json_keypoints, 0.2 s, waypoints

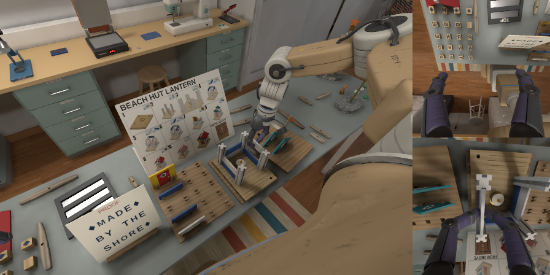R 337 -484 116, -1 8 -100, 8 99 8, 0, tips 0 -8 145, 0 9 146. L 345 222 345, 0 0 -100, 0 -100 0, 126, tips 0 75 146, 0 -74 147. Base. Head -38 48. Camera 78 -49 679, 52 -41 -75, -62 -79 0
{"right": {"points": [338.3, -493.2, 235.5, 336.5, -493.8, 115.1, 338.1, -473.9, 116.7], "thumb": [0.0, -7.7, 145.5], "index": [0.0, 8.8, 146.2]}, "left": {"points": [344.8, 221.3, 464.6, 345.2, 148.5, 344.4, 345.2, 294.6, 344.8], "thumb": [0.0, 74.5, 146.0], "index": [0.0, -74.0, 146.6]}, "base": [0.0, 0.0, 0.000], "head": [-0.665, 0.840]}

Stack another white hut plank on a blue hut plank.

{"right": {"points": [337.7, -492.6, 212.9, 336.0, -493.2, 92.5, 337.6, -473.3, 94.0], "thumb": [0.0, 8.9, 136.6], "index": [0.0, -15.3, 133.0]}, "base": [-0.1, 0.2, 0.000]}
